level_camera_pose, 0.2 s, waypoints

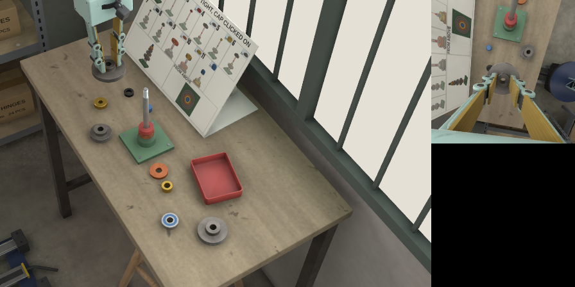R -192 1215 1239, 1 100 -1, -80 0 -60, 34. Camera 1379, 6 78 62, 100 -7 0
R452804560501600499420500440034

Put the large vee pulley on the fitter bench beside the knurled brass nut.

R447813566500600500420500439001
